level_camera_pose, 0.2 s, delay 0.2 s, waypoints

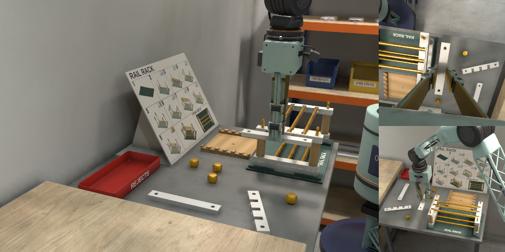R 241 366 1058, 2 100 2, -38 3 -92, 27. Base. Camera 1316, 1 32 95, 100 -3 0
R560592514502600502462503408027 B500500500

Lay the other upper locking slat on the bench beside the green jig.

R557613508500600500462500407015
